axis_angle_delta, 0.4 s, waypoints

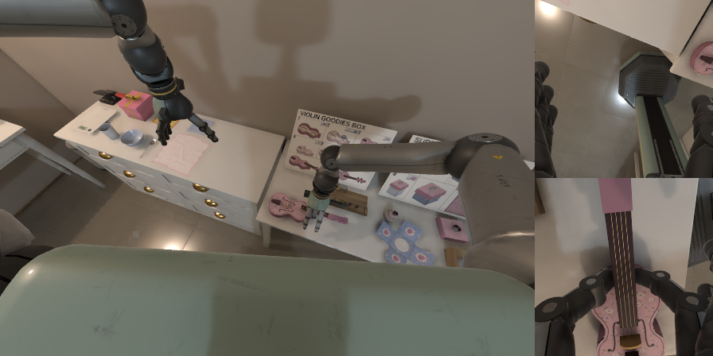R 400 -181 74, -9 -6 -99, -96 28 7, 12, tips 0 -16 144, 23 78 145, 0 14 146, -23 80 145. L 494 263 394, 0 0 -100, 0 -100 0, 126, tips 0 76 145, 23 -74 147, 0 -74 147, -23 -74 147. Base. Camera 123 4 797, 51 3 -86, 6 -100 0

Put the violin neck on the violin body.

right position: 0.0 0.0 -0.6; rotation: -0.72 0.70 -0.02 0.8; gripper: 0.0; thumb: 0.0 1.4 -0.6; index: 0.0 0.0 0.0; middle: 0.0 -2.4 -1.2; ring: 0.0 0.0 0.0
left position: 0.0 0.0 0.0; rotation: 1.00 0.00 0.08 0.1
base: 0.0 0.0 0.0
